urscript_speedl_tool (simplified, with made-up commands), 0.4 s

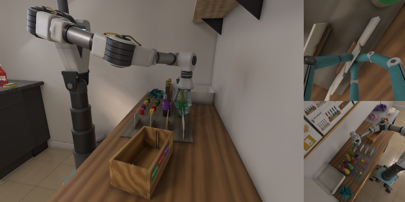R 179 343 843, 0 100 0, 99 0 -15, 0, tips 0 -9 199, 5 3 200, -5 3 200. Base. Camera 427, 0 30 95, 100 -1 0

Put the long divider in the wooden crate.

speedl(in_tool([0.001, 0.001, -0.010, 0.00, 0.00, 0.00]), a=5)
rq_move(230)
set_thumb([0.000, 0.015, -0.005])
set_index([-0.019, -0.010, -0.010])
set_middle([0.019, -0.010, -0.010])
set_base([0.000, 0.000, 0.000])
